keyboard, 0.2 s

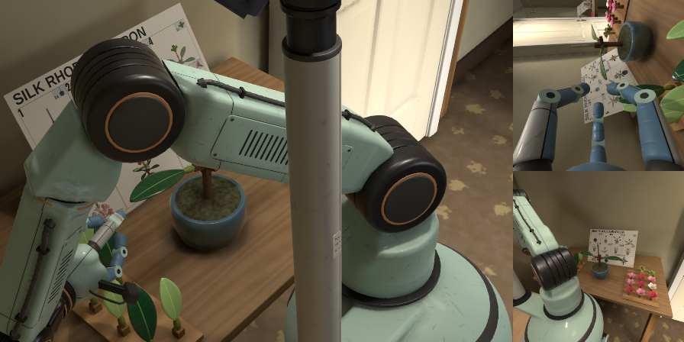R -215 799 776, 31 17 94, -55 83 3, 30, tips 0 -23 147, 20 11 146, -20 11 147. Base. Camera 1016, 0 66 75, 100 0 0

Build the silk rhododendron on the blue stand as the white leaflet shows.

> a34 f26 s9 i3 e5 j12 x1
